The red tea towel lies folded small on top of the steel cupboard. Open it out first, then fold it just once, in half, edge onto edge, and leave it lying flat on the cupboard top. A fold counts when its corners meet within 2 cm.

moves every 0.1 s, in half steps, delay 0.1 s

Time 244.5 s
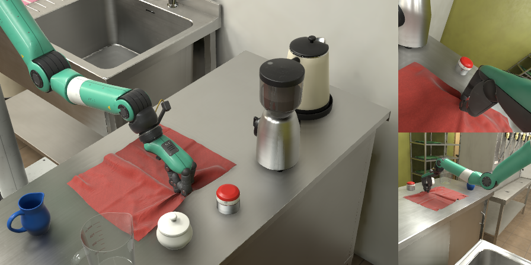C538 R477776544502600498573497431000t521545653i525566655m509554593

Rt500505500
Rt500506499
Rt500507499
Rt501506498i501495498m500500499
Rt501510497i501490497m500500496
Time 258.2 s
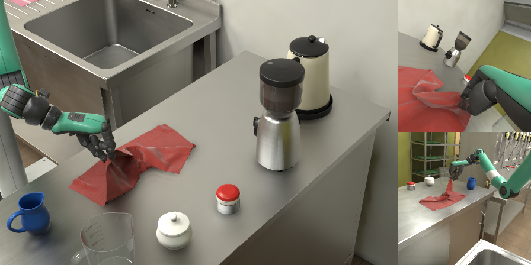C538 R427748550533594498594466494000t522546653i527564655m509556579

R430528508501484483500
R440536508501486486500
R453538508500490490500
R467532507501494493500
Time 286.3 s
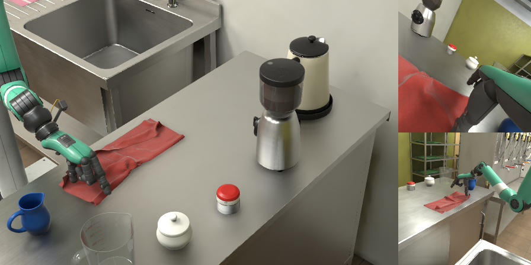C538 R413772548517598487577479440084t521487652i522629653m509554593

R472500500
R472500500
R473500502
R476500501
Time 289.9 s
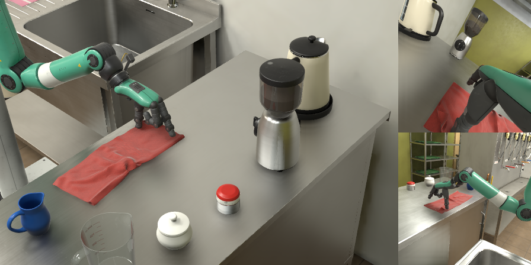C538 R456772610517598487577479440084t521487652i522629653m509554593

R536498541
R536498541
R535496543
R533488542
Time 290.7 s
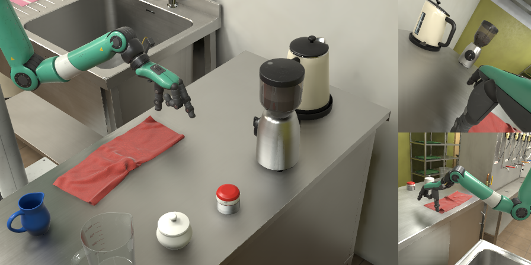C538 R471767626517598487577479440084t521487652i522629653m509554593

hold
hold
R484496488508500509500
R470492476513500518500
R470492473517500524500
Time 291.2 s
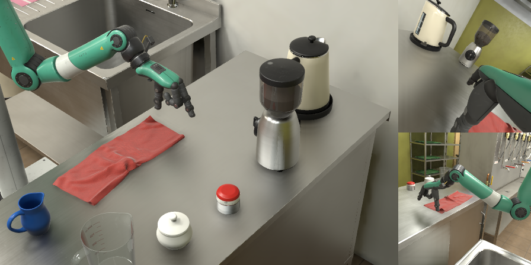C538 R469767626514598490577483439084t521487652i522629653m509554593

R470498476518500525500
R469506475518500525500
R469516475517500524500
R474526482513500516500
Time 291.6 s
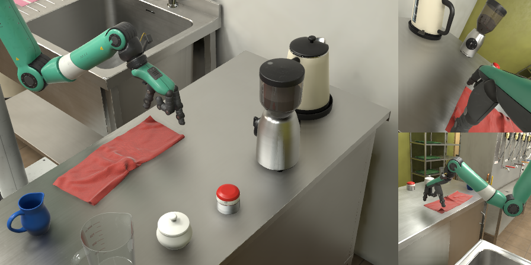C538 R461767621496600503579505438084t521487652i522629653m509554593

R482530488505500507500
R489530494
R498522499
R510512503
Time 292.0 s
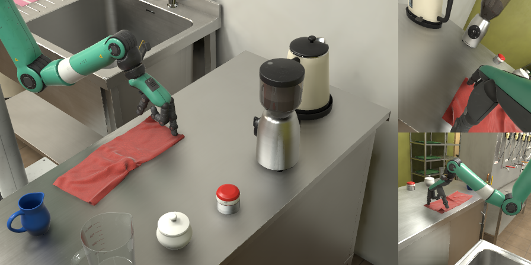C538 R457773618489599509578514439084t521487652i522629653m509554593

R522504507
R530502511500498500500
R531502512502496501500
R531502512502496501500
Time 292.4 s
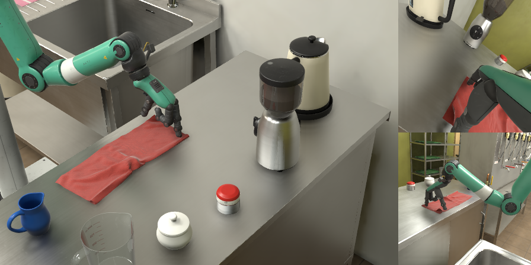C538 R461774619489599508578513439084t521487652i521629653m509554593

R530502511i501500500
R528502510500498500500
R522500507
R511494506
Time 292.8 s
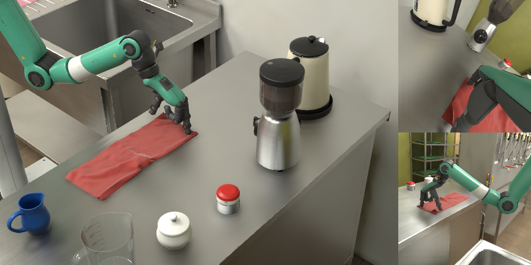C538 R467774621489599508580514441083t521487652i521627654m509554593

R503484502i501503499
R500464500
R501450498i500503499
R501466498i499503499
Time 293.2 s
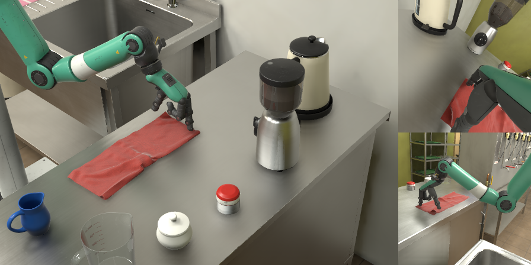C538 R469770622489599508580514441082t521487652i522626654m509554593

R500488500
hold
hold
R496490499493502492500
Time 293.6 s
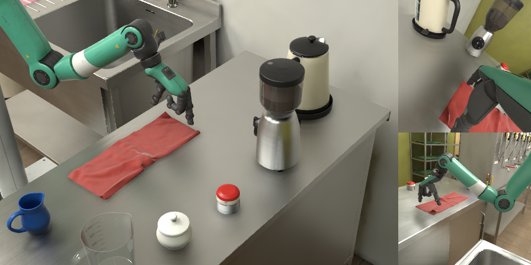C538 R469766622489599508580514441084t521487652i521628653m509554593

R491482495487506484500
R490484497482510481500
R493490499481512479500
R493490499479510478500
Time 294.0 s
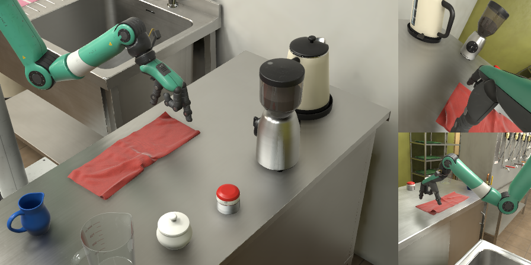C538 R468763621499600500578501437084t521487652i521629653m509554593

R490492497479510478500
R488496496480510477500
R488496496480510477500
R488498493479512478500
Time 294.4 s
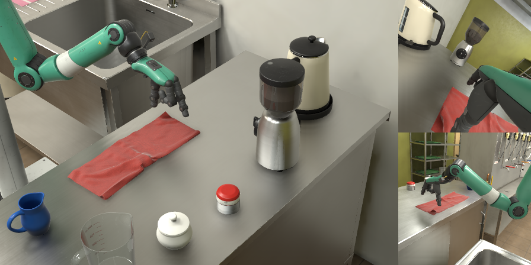C538 R466761620515597484571478433084t521487652i521629653m509554593

R488498493481510479500
R492500497489506488500
R498500499495502496500
hold
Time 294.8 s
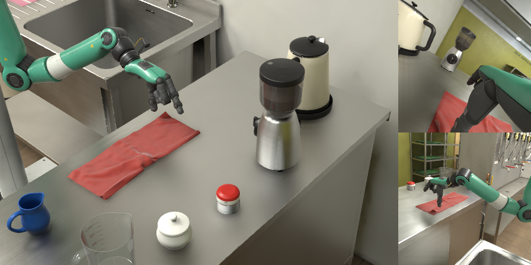C538 R465760618527592470561460432084t521487652i521629653m509554593

hold
R516514487506496505500
R532528472513492510500
R539534467513492513500
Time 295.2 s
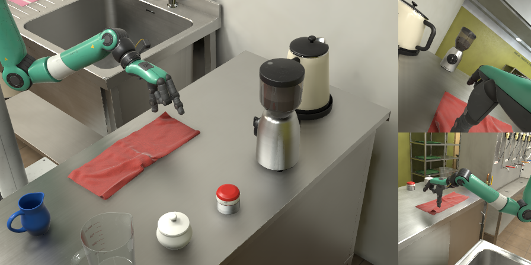C538 R466761617526592472563461432084t521487652i521629653m509554593

R537534470513492513500
R529532477511492512500
R517526488508494506500
R508514503
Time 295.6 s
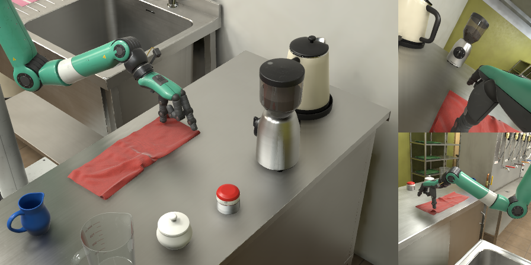C538 R474769611518597482570475433084t521487652i521629653m509554593

R500504516
R498500524
R498500524
R498500524
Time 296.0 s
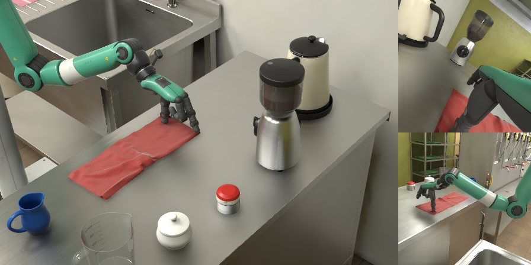C538 R474771614518597484571476434084t521487652i521629653m509554593

R498500524
R498500524
R498500524
R497500523
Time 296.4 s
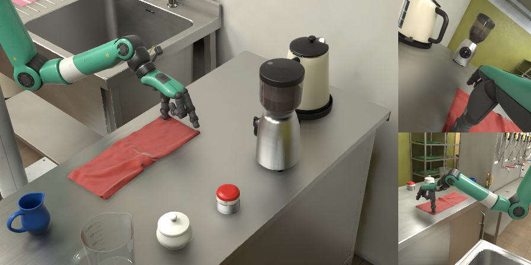C538 R474771619518597484571476434084t521487652i521629653m509554593

R498500522
R500500523
R498500524
R498500524
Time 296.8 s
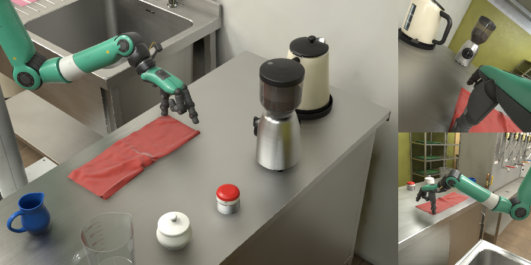C538 R474772624518597484571476434084t521487652i521629653m509554593

R498496522
R496478515495504496500
R492462504492506491500
R485460483489508488500
